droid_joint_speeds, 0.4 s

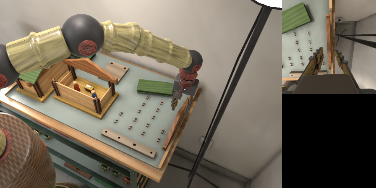R joints 26 53 19 54 0 54 -42, 725 -335 145, 0 0 -100, 28 -96 0, 44. Torso joints 377. Base. Camera 123 -641 1025, 47 43 -77, 68 -73 0

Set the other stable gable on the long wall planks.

[0.00, 0.04, 0.01, -0.02, 0.00, -0.02, 0.00, 0.76, 0.000, 0.000, 0.000, 0.000]
